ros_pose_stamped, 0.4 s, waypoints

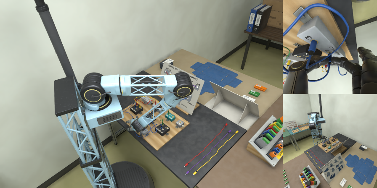R 304 182 66, 13 68 -73, -98 17 -1, 5, tips 0 -15 159, 30 94 177, 0 13 161, -30 94 177. Camera 100 -960 1393, 17 74 -66, 94 -32 -11
pose: {position: {x: 0.3044, y: 0.1816, z: 0.0656}, orientation: {x: -0.599, y: 0.710, z: 0.234, w: 0.287}}
gripper: {position: 0.0047}
thumb: {thumb_x: 0.0000, thumb_y: -0.0153, thumb_z: 0.1588}
index: {index_x: 0.0303, index_y: 0.0943, index_z: 0.1767}
middle: {middle_x: 0.0000, middle_y: 0.0127, middle_z: 0.1612}
ring: {ring_x: -0.0303, ring_y: 0.0941, ring_z: 0.1768}

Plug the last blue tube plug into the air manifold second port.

pose: {position: {x: 0.3045, y: 0.1816, z: 0.0605}, orientation: {x: -0.599, y: 0.711, z: 0.234, w: 0.286}}
gripper: {position: 0.0000}
thumb: {thumb_x: 0.0000, thumb_y: -0.0023, thumb_z: 0.1507}
index: {index_x: 0.0303, index_y: 0.0941, index_z: 0.1767}
middle: {middle_x: 0.0000, middle_y: -0.0083, middle_z: 0.1482}
ring: {ring_x: -0.0303, ring_y: 0.0944, ring_z: 0.1758}
